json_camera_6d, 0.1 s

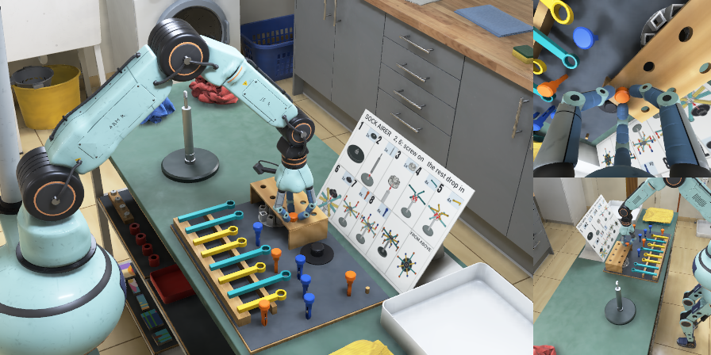R 66 89 1750, 1 83 56, 76 -37 53, 24, tips 0 -20 147, 18 10 147, -16 10 146. Base. Camera 1158, 0 -83 -56
{"arm": {"position": [0.066, 0.089, 1.750], "rotation": [-0.648, -0.422, 0.634, 0.762, -0.371, 0.531], "gripper": 0.024, "thumb": [0.000, -0.020, 0.147], "index": [0.018, 0.010, 0.147], "middle": [-0.016, 0.010, 0.146]}, "base": [0.000, 0.000, 0.000]}

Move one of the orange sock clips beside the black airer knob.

{"arm": {"position": [0.065, 0.072, 1.738], "rotation": [-0.648, -0.422, 0.635, 0.762, -0.371, 0.531], "gripper": 0.037, "thumb": [0.000, -0.026, 0.147], "index": [0.023, 0.013, 0.147], "middle": [-0.022, 0.014, 0.146]}, "base": [0.000, 0.000, 0.000]}
